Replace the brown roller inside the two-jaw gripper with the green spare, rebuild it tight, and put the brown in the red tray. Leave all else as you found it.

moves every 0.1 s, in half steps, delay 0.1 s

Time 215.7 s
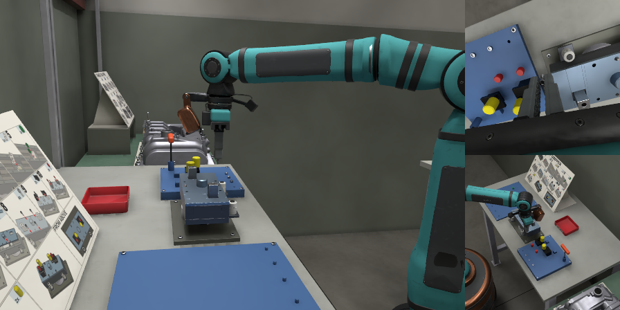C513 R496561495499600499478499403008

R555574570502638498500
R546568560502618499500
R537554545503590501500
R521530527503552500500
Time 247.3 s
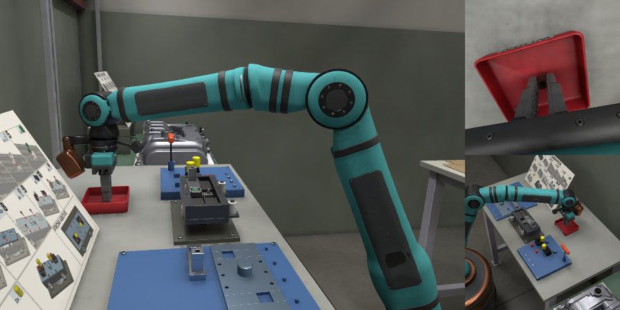C513 R422585476500600500520500402013

hold
hold
hold
R500498500500500500514
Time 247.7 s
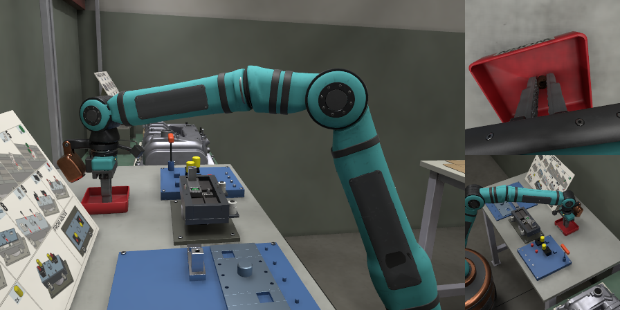C513 R422586476500600500520500402013

R500498498500500500512
hold
hold
hold
hold
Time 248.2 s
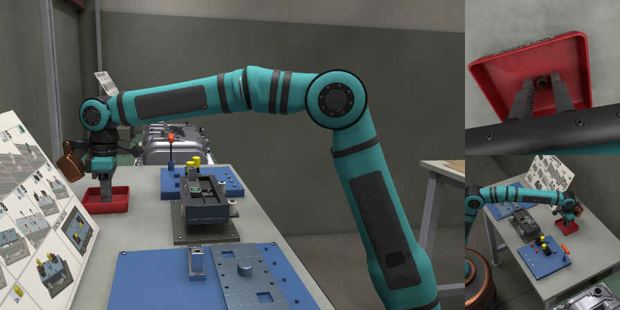C513 R422586475500600500520500402025

R502474498
R505448493
R515418475
R526404454
R534400431
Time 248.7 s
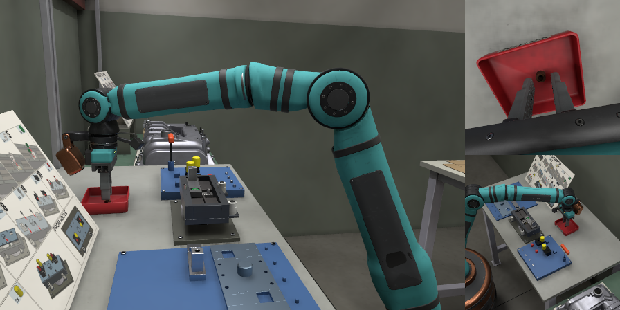C513 R423577473500600500520500402025

R540406420
R543414409
R548422406
R551436396
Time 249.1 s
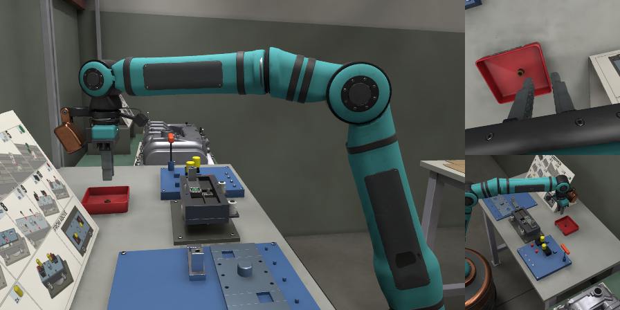C513 R431559457500600500520500402025

R554454393
R557476387
R558494385
R558508383
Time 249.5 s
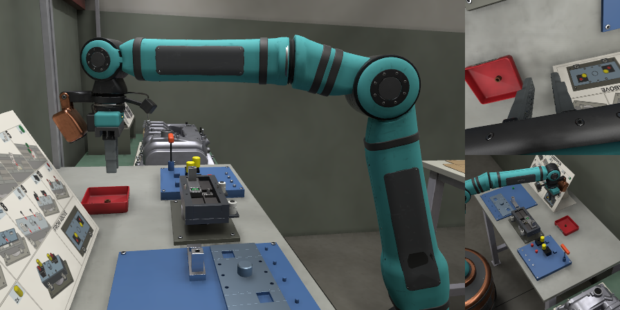C513 R439554440500600501520501402025

R558518383
R558522385
R558524385
R558524385
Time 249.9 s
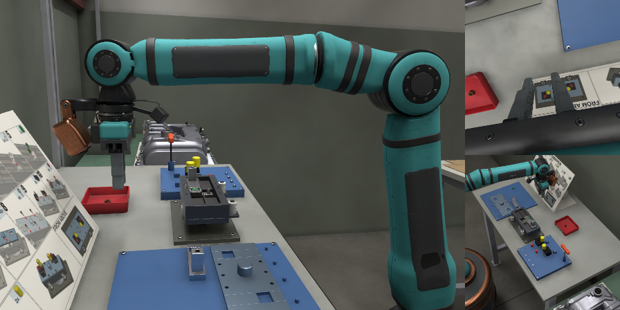C513 R450558417500600501520501402025

R558524385
R558524385
R556524385
R558524385
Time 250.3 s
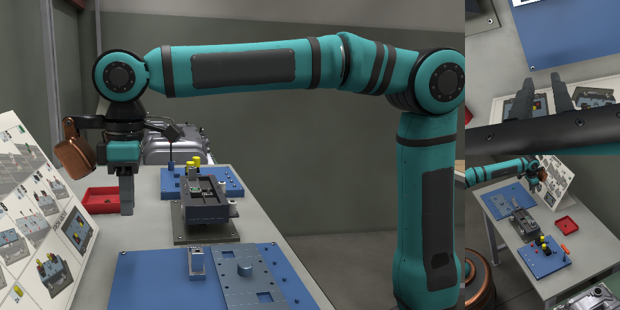C513 R459562399500600501520501402025

R557524387
R557526387
R557524387
R557528387
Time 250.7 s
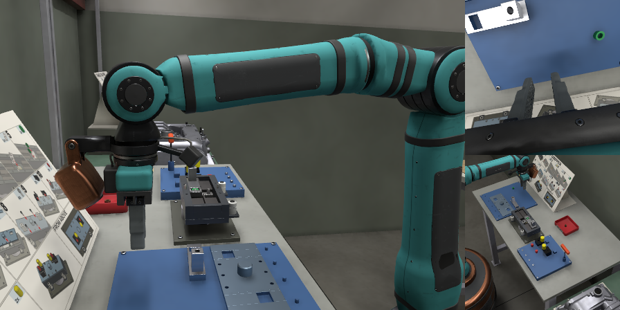C513 R470568376500600501520501402025

R554528393
R544532413
R531530439
R517520469
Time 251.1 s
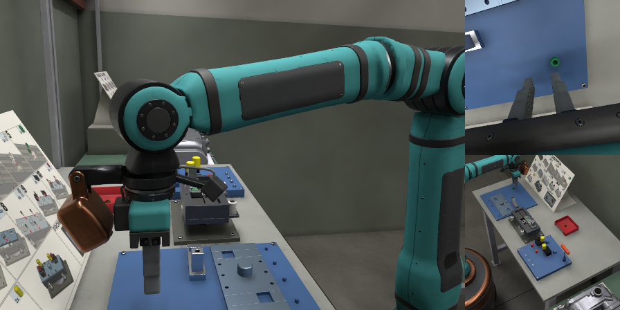C513 R478573360500600501520501402025

hold
hold
hold
hold
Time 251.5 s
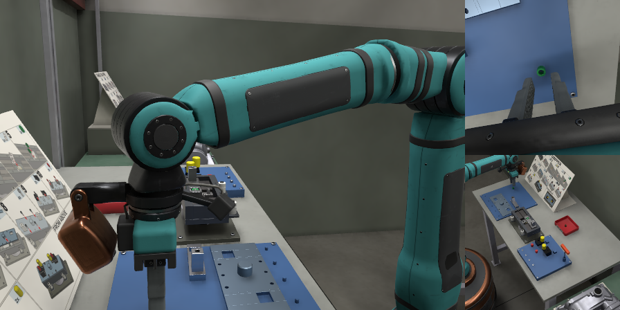C513 R479575358500600500520500402025

hold
hold
R501496504
hold
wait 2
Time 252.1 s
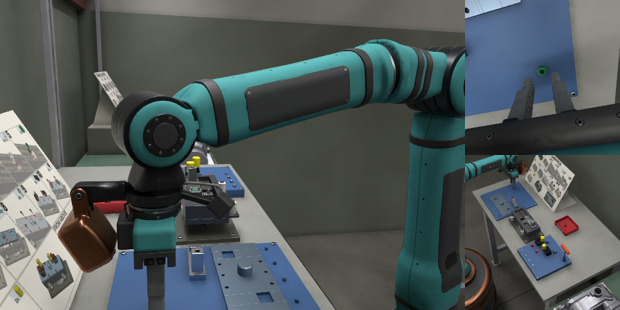C513 R479574358500600500520500402025

R502512502
R501526504
R503540505
R502544502
R504538501
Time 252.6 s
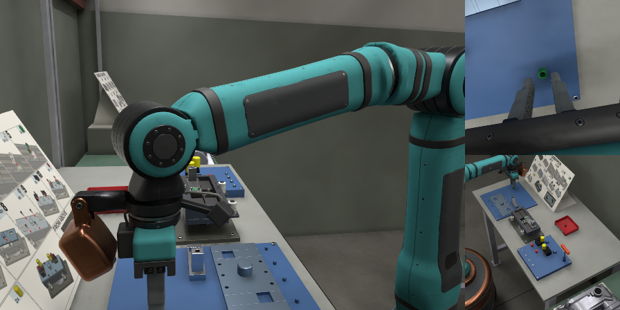C513 R479580359500600500520500402025

R502528500
hold
hold
R502498502
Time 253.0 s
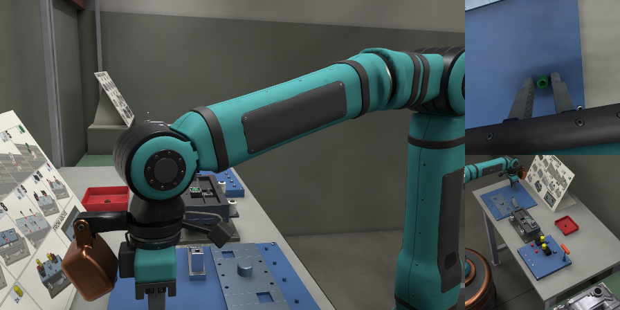C513 R479585358500600500520500402025

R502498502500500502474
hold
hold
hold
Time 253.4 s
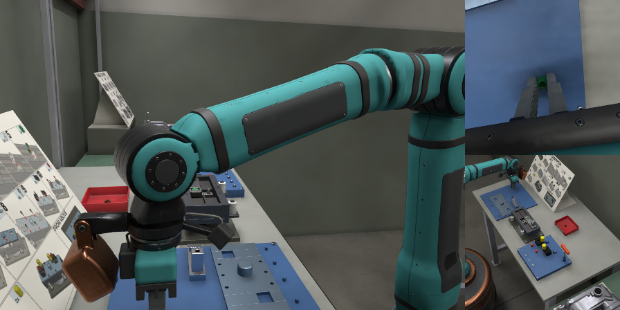C513 R479585359500600500520500402013

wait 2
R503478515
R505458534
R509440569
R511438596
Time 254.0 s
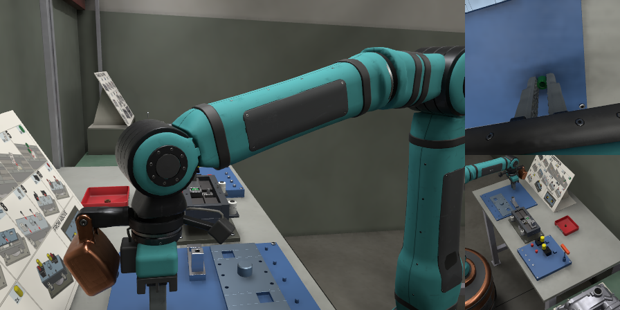C513 R479581362500600500520500402013

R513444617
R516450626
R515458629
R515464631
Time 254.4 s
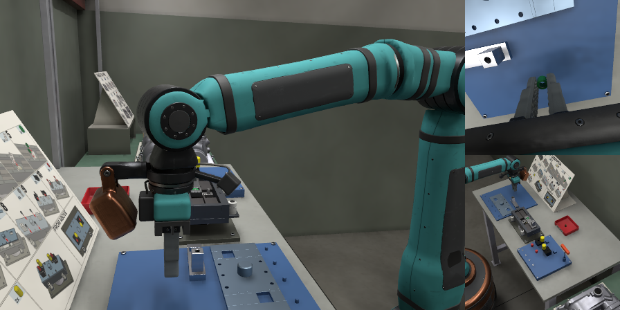C513 R481570384500600499520499402013

R515472631
R514476633
R516480634
R514480633
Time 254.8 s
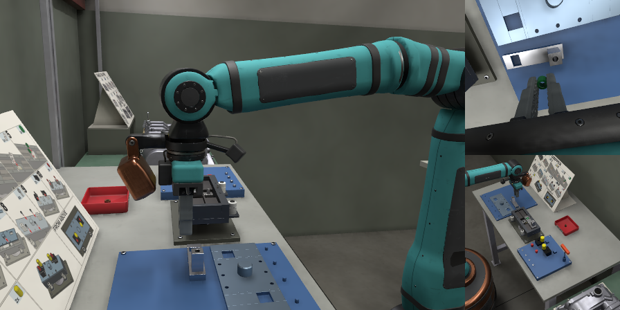C513 R483566405500600499520499402013

R514482633
R514480633
R516482634
R516482634
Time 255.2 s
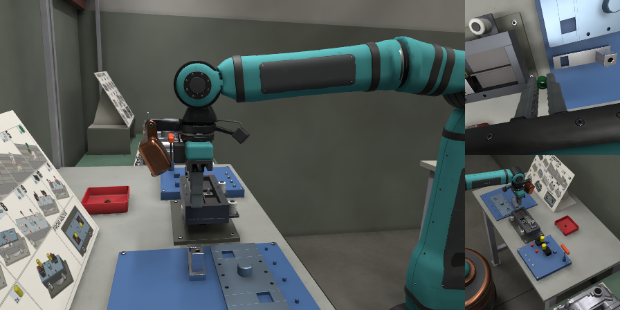C513 R486563428500600499520499402013

R514484633
R513486627
R512494604
R509502575
